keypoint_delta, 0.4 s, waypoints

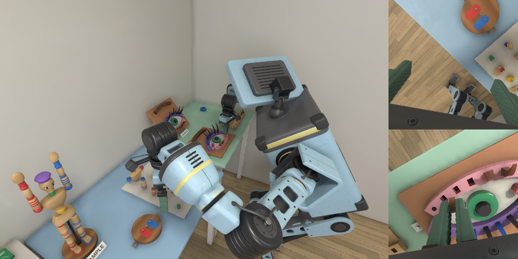R 196 669 1059, -1 100 1, -66 0 -75, 8. L -94 495 429, -1 100 0, -9 0 100, 110. Base. Camera 1492, 0 53 85, 100 1 0

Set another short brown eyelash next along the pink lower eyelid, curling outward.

R490517467489501496508500502 L500500500 B500500500
